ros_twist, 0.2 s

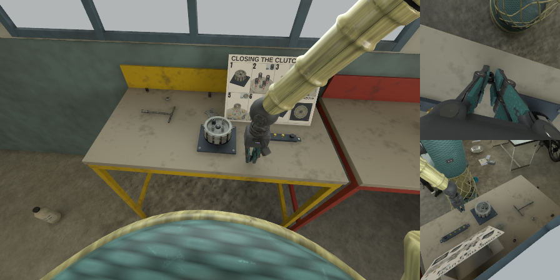R 551 -86 46, 0 0 -100, -7 100 0, 13. Base. Camera 127 12 636, 63 10 -77, 15 -99 0

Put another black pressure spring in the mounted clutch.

twist: {linear: {x: 0.020, y: 0.038, z: 0.185}, angular: {x: 0.00, y: 0.00, z: 0.00}}
gripper: {position: 0.007}
cmd_vel: {linear: {x: 0.000, y: 0.000}, angular: {z: 0.00}}
